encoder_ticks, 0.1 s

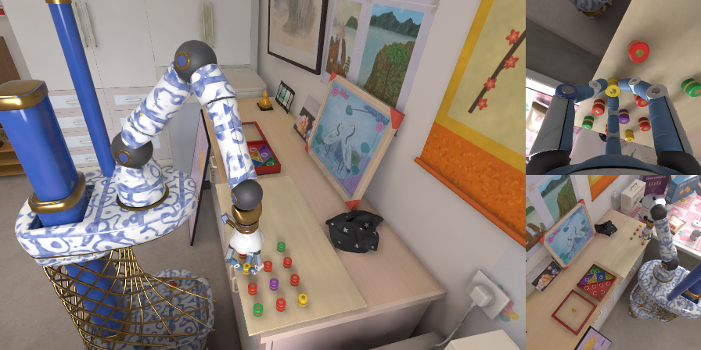R joints 21 35 -30 119 31 33 -73, 340 -287 42, 1 -1 -100, 100 0 1, 20, tips 0 -18 146, 15 8 146, -16 9 146. Torso joints 524. Base. Camera 223 -821 723, 22 79 -56, 97 -25 4
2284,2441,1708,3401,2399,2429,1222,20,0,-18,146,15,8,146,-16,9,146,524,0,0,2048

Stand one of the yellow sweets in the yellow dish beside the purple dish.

2254,2402,1676,3397,2362,2472,1257,5,0,-9,142,3,2,140,-3,2,140,524,0,0,2048
